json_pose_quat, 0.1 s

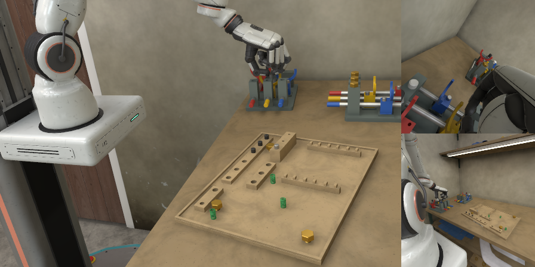R 505 443 94, 10 1 -99, 99 5 10, 0, tips 25 53 154, 26 78 157, 9 63 93, -14 60 83, -31 58 75. Base. Camera 798 -847 541, -36 83 -42, 93 34 -13
{"arm": {"position": [0.505, 0.443, 0.094], "rotation": [0.033, 0.688, 0.724, 0.040], "gripper": 0.000, "thumb": [0.025, 0.053, 0.154], "index": [0.026, 0.078, 0.157], "middle": [0.009, 0.063, 0.093], "ring": [-0.014, 0.060, 0.083], "little": [-0.031, 0.058, 0.075]}, "base": [0.000, 0.000, 0.000]}

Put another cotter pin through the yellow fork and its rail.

{"arm": {"position": [0.506, 0.443, 0.092], "thumb": [0.025, 0.056, 0.153], "index": [0.026, 0.075, 0.156], "middle": [0.009, 0.064, 0.093], "ring": [-0.014, 0.060, 0.082], "little": [-0.030, 0.058, 0.075]}}
